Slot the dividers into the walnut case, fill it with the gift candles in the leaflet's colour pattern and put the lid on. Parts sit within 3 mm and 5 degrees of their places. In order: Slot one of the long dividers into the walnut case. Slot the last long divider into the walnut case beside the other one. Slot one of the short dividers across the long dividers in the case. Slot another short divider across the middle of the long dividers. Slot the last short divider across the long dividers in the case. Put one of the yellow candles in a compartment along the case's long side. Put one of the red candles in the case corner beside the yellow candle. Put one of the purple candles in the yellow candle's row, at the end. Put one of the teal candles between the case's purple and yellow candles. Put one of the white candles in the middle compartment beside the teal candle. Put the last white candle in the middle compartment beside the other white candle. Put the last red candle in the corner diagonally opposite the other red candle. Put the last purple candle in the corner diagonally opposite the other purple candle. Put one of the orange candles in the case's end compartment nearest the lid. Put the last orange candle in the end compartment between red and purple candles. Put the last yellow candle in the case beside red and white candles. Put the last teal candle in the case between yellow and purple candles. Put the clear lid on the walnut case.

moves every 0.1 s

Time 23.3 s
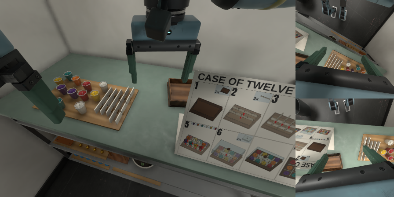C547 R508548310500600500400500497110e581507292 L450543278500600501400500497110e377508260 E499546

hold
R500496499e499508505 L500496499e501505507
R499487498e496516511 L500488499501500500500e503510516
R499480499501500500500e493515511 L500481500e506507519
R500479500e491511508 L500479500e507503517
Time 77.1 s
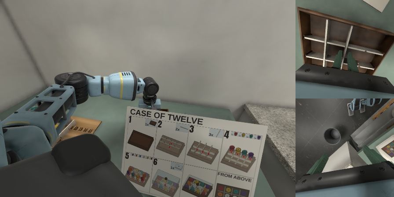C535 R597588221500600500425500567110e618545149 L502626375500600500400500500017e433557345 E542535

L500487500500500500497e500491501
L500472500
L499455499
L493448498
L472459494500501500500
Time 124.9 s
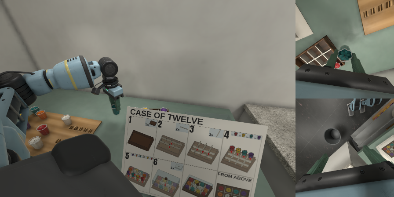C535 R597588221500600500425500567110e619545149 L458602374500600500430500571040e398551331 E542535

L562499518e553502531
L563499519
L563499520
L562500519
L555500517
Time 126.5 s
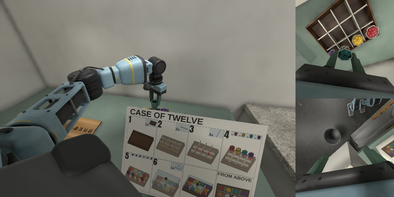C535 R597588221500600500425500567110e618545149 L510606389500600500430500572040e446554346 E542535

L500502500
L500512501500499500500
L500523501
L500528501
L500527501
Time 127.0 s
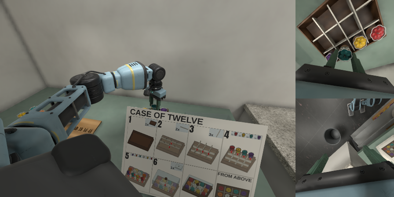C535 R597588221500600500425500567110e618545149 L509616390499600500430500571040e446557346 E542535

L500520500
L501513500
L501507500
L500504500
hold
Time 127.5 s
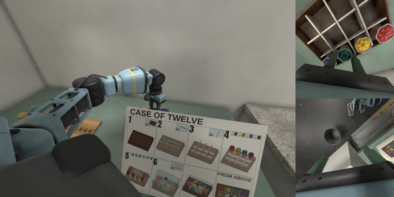C535 R597588221500600500425500567110e618545149 L510622390500600500430500571040e447560346 E542535

hold
L500500500500500500515
hold
hold
hold
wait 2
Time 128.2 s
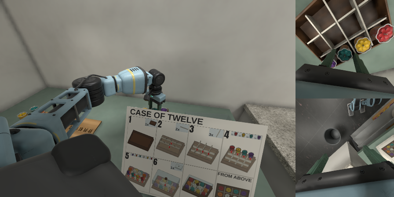C535 R597588221500600500425500567110e618545149 L510622390500600500430500571055e446560346 E542535

hold
hold
L500488500
L498475499
L489465498e486482501
L475464496
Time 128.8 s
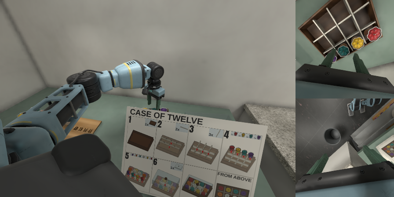C535 R597588221500600500425500567110e618546149 L506611389500600500430500571055e444556346 E542535

L458476494
L445493492
L439500492499500500500
L438501491
L439500491
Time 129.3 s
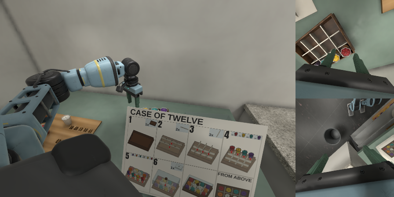C535 R597588221500600500425500567110e618545149 L476607385500600500430500571055e417554341 E542535

L439500491
L439501492
L439501492
L439500491
L439500491
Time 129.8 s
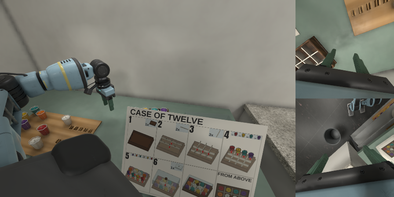C535 R597588221500600500425500567110e619545149 L443606380500600500430500571055e392551326 E542535

L439500492
L439500492e471496468
L439501492500500500500
L439501492
L439500492
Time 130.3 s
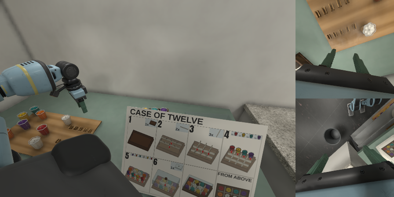C535 R597588221500600500425500567110e618545149 L409606375500600500430500571055e376547308 E542535

L440501492
L446503492500500500500e488501478
L455506494e491503482
L474511497e496499491
L491515499e500499500
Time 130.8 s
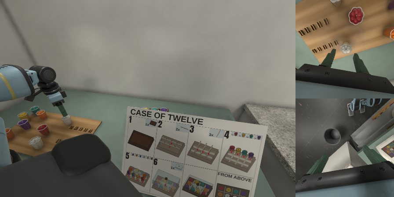C535 R597588221500600500426500567110e619545149 L387610372500600500430500571055e371546297 E542535

L500513500e501501502
L500509500e500501500
L500506500
L500503500
hold
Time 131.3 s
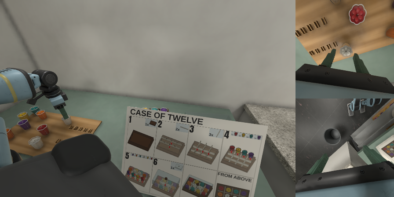C535 R597588221500600500425500567110e618545149 L387614372500600500430500571055e371547298 E542535

hold
L500500500
hold
L500501501
L499508502
L498515503
L498515502
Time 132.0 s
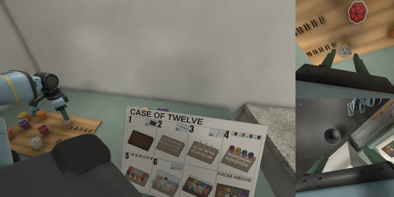C535 R597588221500600500425500567110e618545149 L386618373500600500430500571055e371547299 E542535

L499512500
L500508500
L500504500
hold
hold
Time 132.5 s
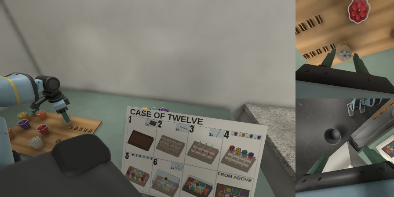C535 R597588221500600500425500567110e618545149 L386621373500600500430500571055e372547299 E542535

L500500500500499500480
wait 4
L500500500500500500492
hold
hold
L500488500
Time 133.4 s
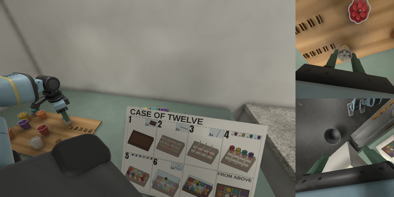C535 R597588221500600500425500567110e618545149 L386621373500600500429500571040e372547299 E542535

L501473500
L504459500e498499496
L512453500500501500500
L533467500
L553487501
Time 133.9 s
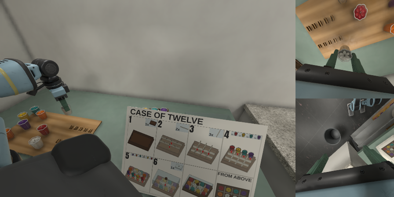C535 R597588221500600500425500567110e619545149 L396602373500600500430500571040e372546299 E542535

L563498501499500500500
L564500501
L563500501
L563500500
L563499500
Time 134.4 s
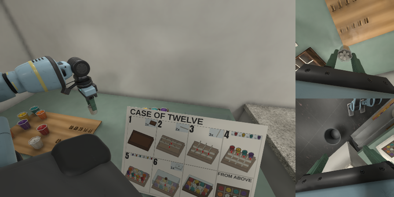C535 R597588221500600500425500567110e619545149 L431602374500600500430500571040e380547313 E542535

L563500501
L563500501
L563500501
L563499501500500500500
L563499501e543504530
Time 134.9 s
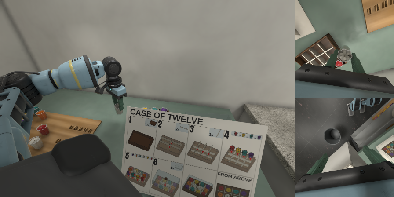C535 R597588221500600500425500567110e619545149 L465602374500600499430500571040e398552331 E542535

L563499501e547501528
L563499502501501500500
L563500501
L561499501
L553500501500500500500
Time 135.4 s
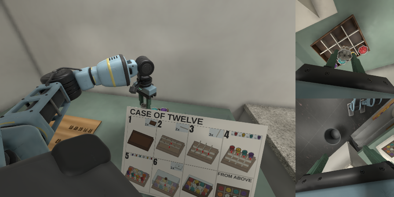C535 R597588221500600500425500567110e618545149 L499602375500600500430500572040e426553344 E542535

L542501501
L527504500
L513507500
L504509500
L501508500
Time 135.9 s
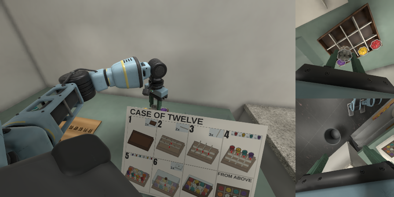C535 R597588221500600500425500567110e618545149 L509605375500600500430500571040e438555346 E542535

L501506500
L500503500
L500501500
hold
L500500500
hold
L500502500
L500512501
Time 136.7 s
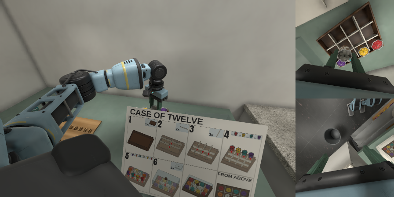C535 R597588221500600500425500567110e618545149 L509607375500600500430500572040e438556346 E542535

L500523501e499505499
L500528500
L500527500
L500522500
L500513500
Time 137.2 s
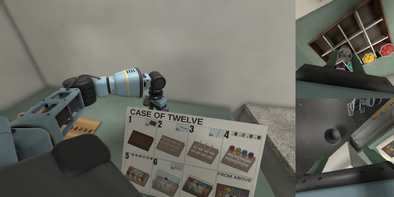C535 R597588221500600500425500567110e618545149 L509619375499600500430500572040e439560346 E542535

L500507500
L500504500
hold
hold
L500500500500500500515
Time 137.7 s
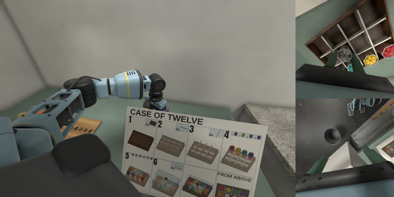C535 R597588221500600500425500567110e618545149 L509622376500600500430500572040e439561345 E542535

hold
hold
L500500500
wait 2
L500488500
L498474499
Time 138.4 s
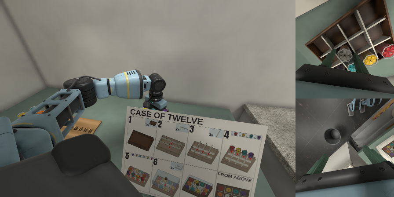C535 R597588221500600500425500567110e618545149 L509620376500600500430500572055e439561345 E542535

L487464496
L473465492
L456477488
L444492484e445492486
L438500482e438492479
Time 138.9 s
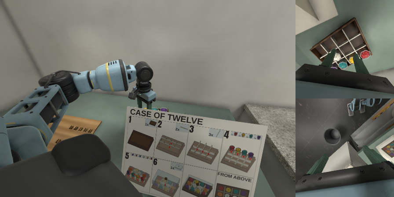C535 R597588221500600500425500567110e618545149 L495606372500600501430500572055e420555342 E542535

L438501481
L438501481
L439501481
L438501481499499500500
L439500482
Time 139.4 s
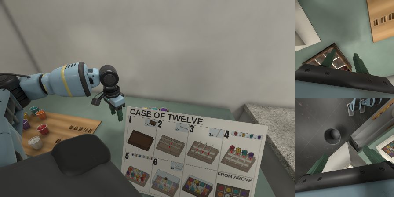C535 R597588221500600500425500567110e618545149 L458606360500600501430500571055e390550324 E542535

L439500482
L439500482e462488449
L439501482500500500500e466491446
L440501482e472492446
L439500482e478491446
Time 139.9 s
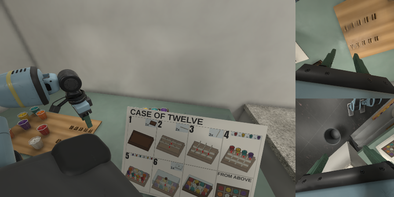C535 R597588221500600500425500567110e619545149 L425607351500600501430500571055e371545296 E542535

L439501482e483493447
L439500483e487494448
L439500483500500499500e492495453
L439500483e495497456
L440501483e497499461
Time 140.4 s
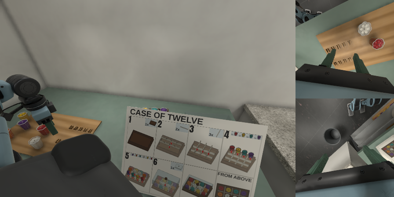C535 R597588221500600500425500567110e618545149 L395606341501600500430501571055e364541269 E542535

L445505484e499500469
L454509487e500502478
L474515493
L491517498
L499515501
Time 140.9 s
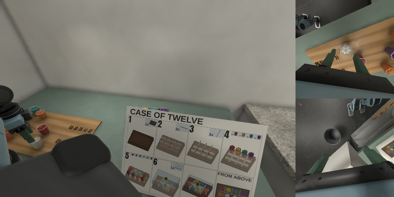C535 R597588221500600500425500567110e619545149 L372611335501600500430501571055e364543259 E542535

L501510501
L501506500
hold
L500501500
hold
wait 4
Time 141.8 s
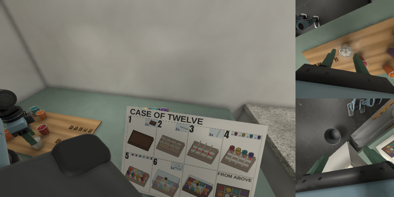C535 R597588221500600500425500567110e618545149 L372615335501600500430500571055e364544260 E542535

L501500499
hold
hold
hold
L498506501
L497511503501499501500
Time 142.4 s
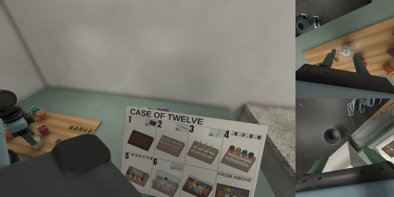C535 R597588221500600500425500567110e618545149 L372616335500600500430500571055e364544260 E542535

L499512503
L500509501
L500506500
L500503500
L500502500
